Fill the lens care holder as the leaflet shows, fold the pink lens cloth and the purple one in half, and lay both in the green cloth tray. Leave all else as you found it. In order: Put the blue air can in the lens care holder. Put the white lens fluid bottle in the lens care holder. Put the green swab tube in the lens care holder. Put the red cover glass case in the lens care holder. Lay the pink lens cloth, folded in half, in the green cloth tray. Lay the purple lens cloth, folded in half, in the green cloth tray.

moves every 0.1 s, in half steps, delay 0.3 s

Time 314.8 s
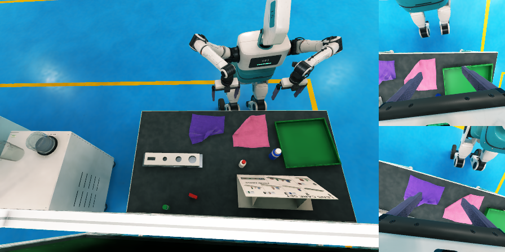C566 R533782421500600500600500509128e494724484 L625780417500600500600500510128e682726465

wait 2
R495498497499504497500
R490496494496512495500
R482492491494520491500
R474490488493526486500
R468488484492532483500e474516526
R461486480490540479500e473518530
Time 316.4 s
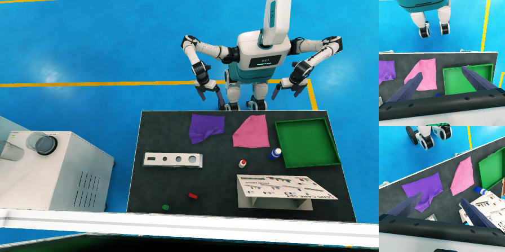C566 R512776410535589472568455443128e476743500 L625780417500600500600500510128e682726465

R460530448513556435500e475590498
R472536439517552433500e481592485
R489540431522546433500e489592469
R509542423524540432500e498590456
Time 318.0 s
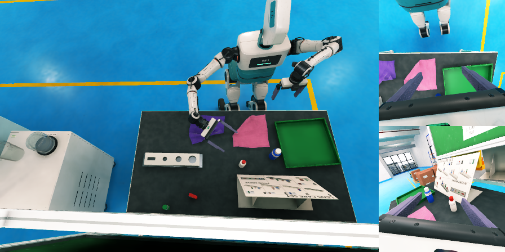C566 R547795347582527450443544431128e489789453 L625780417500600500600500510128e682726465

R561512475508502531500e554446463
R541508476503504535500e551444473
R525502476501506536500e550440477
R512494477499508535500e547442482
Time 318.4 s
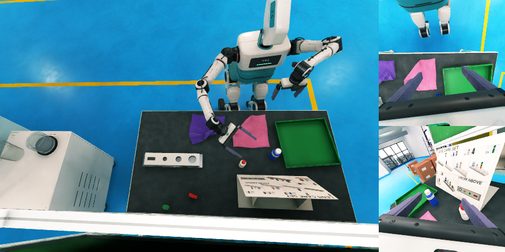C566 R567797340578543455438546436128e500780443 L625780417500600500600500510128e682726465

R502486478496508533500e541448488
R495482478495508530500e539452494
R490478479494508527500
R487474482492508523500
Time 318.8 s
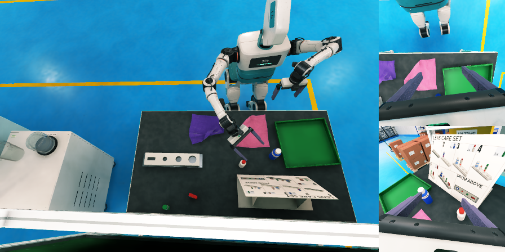C566 R574797335563562453426529439128e511768438 L625780417500600500600500510128e682726465

R488472485493508519500
R489476488495508516500
R492482490495506511500
R494488494497504508500
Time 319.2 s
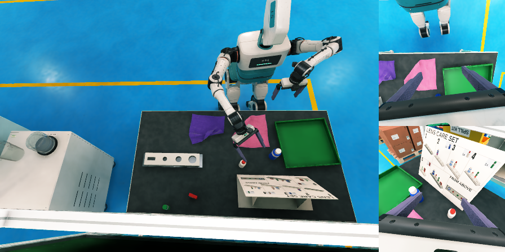C566 R572792331546571447418510443128e519759437 L625780417500600500600500510128e682726465

hold
hold
hold
R511504502
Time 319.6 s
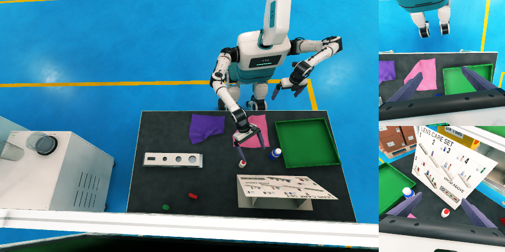C566 R570788328536573442415500447128e522755437 L625780417500600500600500510128e682726465

R523508505498500499460
R546514510500500500460e506492502
R567520514500500500460e515490498
R591528521e524494496
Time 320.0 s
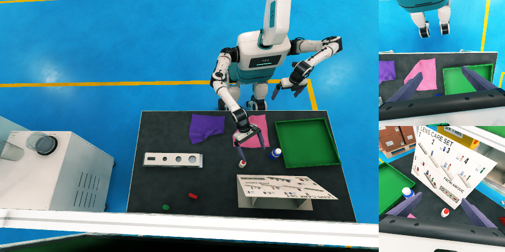C566 R571788329536573442415500447128e522755437 L625780417500600500600500510128e682726465

R601534524500498500460e533498493
R605536525500498500476e543498492
R605534525
R593530522
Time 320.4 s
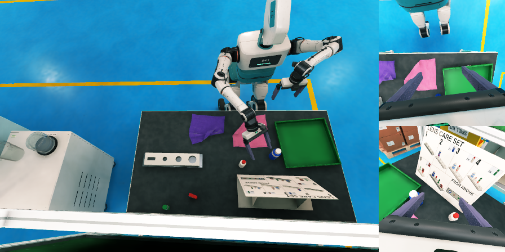C566 R585793332536573442415500447102e525753436 L625780417500600500600500510128e682725465

R576524518
R552518512
R531510508
R514504504499500497500
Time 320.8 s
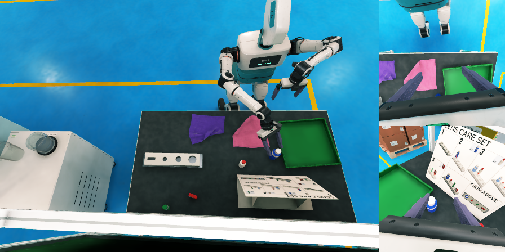C566 R607800337536573442416500446078e536753434 L625780417500600500600500510128e682726465

hold
hold
hold
hold
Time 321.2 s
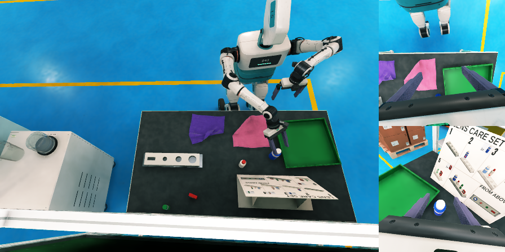C566 R615803339537573442416500446078e541754434 L625780417500600500600500510128e682726465

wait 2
R502508497
R505520496
R507540497
R504556498
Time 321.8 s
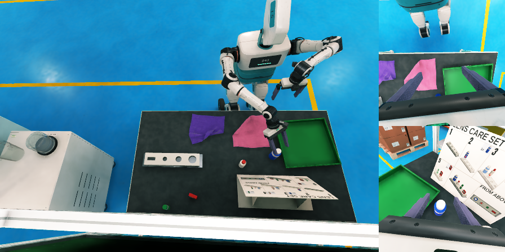C566 R615803338537573442416500446078e540754434 L625780417500600500600500510128e682726465

R501568498
R501572498
R500562500
R502550501500500500468
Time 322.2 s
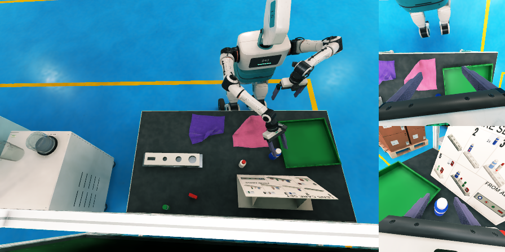C566 R616813338537573442416500446078e541757433 L625780417500600500600500510128e682726465

R500536500
R500524500
R500512500
hold
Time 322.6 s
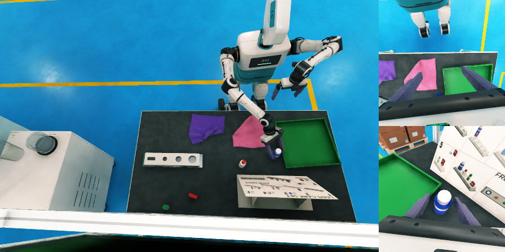C566 R616825338537573442416501446078e541763431 L625780417500600500600500510128e682726465

hold
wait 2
R500486500
R494472501
R472448499498506499500
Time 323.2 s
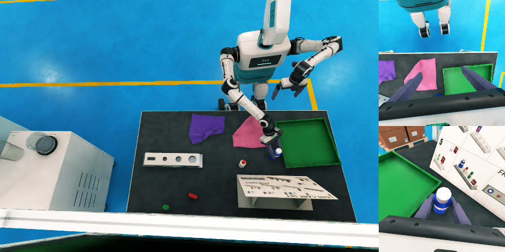C566 R616828338537573442415500447050e541764431 L625780417500600500600500510128e682726465

R444436502500512500500e463448517
R408434503500520500500
R384442504500524500500
R373448506500526500500
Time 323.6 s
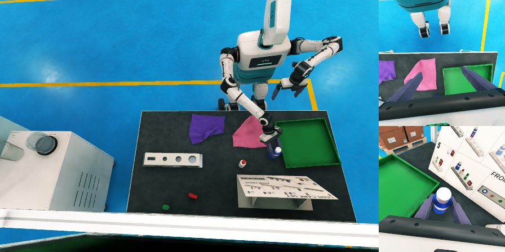C566 R612821338535573441414500449050e539761432 L625780417500600500600500510128e682726465

R373450506500528500500
R371454505500528500500
R368462506500528500500
R364476508500530500500e430496536
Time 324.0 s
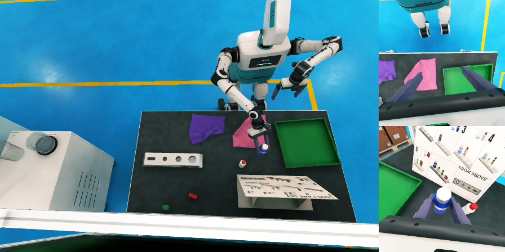C566 R587809339524573436406500465050e525750438 L625780417500600500600500510128e682726465

R364488508500530500500
R365504506500528500500e435522532
R365516506500528500500e438530529
R364524508500528500500e446526529
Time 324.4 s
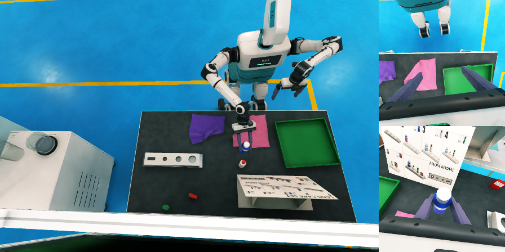C566 R558802341509573432401501487050e509746446 L625780417500600500600500510128e682726465

R369526509500528500500e448534529
R380526509499526502500
R399522506499522502500
R430514505500514500500
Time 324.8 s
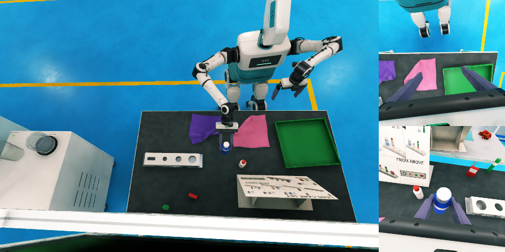C566 R528806342495573432400501508050e496751453 L625780417500600500600500510128e682726465

R457506504500508500500
R480502501
R494498501499502502500
hold
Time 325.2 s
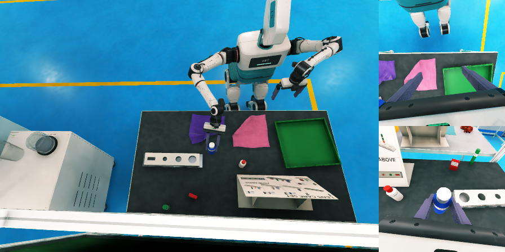C566 R509811344486573433402501522050e489757457 L625780417500600500600500510128e682726465

hold
hold
hold
hold
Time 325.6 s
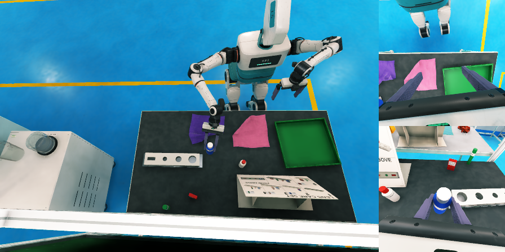C566 R507811344484573433403500523050e488757458 L625780417500600500600500510128e682726465

hold
R489498498
R475500491
R454504483
R438504475
R426504471
R424504470
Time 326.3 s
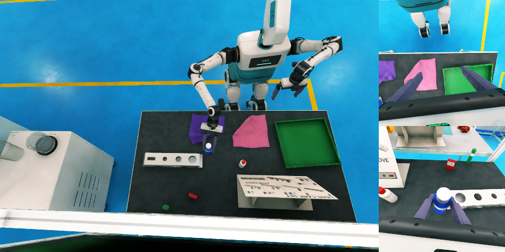C566 R504812342484573433403500523050e488758458 L625780417500600500600500510128e682726465

R426504471
R433502471
R449502479
R467500488
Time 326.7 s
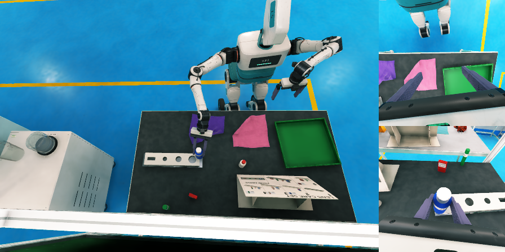C566 R487814336485573433403501523050e488762456 L625780417500600500600500510128e682726465

R486504496
R497510498
R500516500
R502520501
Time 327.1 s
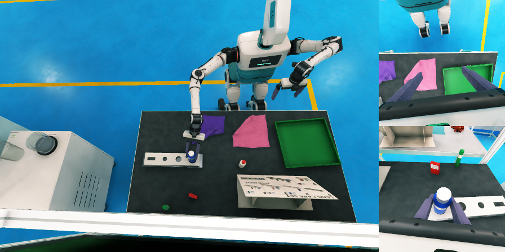C566 R477815332485572433403501523050e491765452 L625780417500600500600500510128e682726465

R502528501e500504496
R502534501
R502530501
R499522502
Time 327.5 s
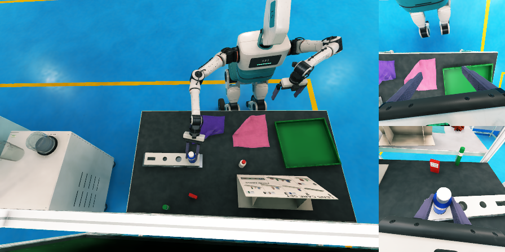C566 R477820332484573433403500523050e491767452 L625780417500600500600500510128e682726465

R499508502
hold
hold
hold
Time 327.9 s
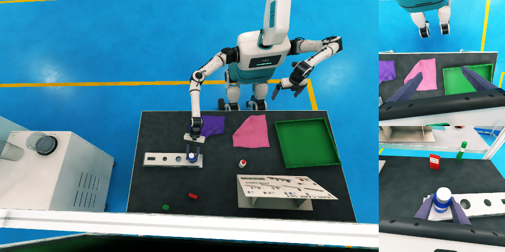C566 R477825332484572433403500523050e491768452 L625780417500600500600500510128e682726465

R500504500
R500506500
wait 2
R500508500501500498519
R500506500
hold
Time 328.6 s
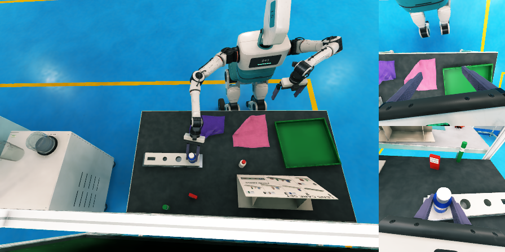C566 R477825332484572433403500523050e491768452 L625780417500600500600500510128e682726465

hold
hold
hold
hold
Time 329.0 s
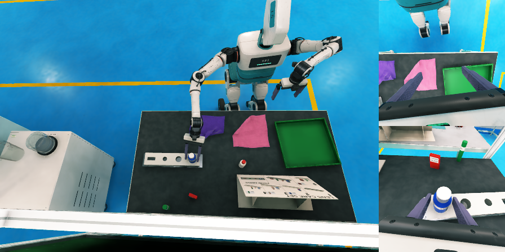C566 R477826332485573433403501523069e491769451 L625780417500600500600500510128e682726465

hold
R500492500
R500480500
R500458500
R500432500
R509412501
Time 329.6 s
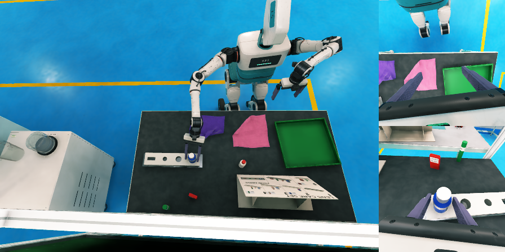C566 R478825332485573433403501523069e491769452 L625780417500600500600500510128e682726465

R523404498499500502500
R552420493497500501497
R591454492494500501500
R616482489494500501500e524466492
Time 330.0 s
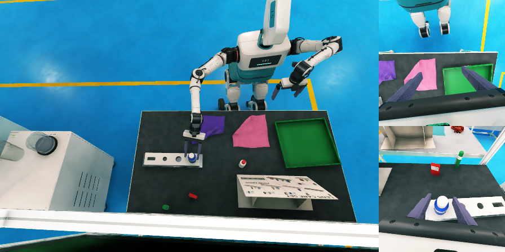C566 R479809332485573433403501523069e491764452 L625780417500600500600500510128e682726465

R622492488494500501500e534468484
R622494488494500501500e538478477
R622502488494500501500e543486473
R622510488494500501500e552488471
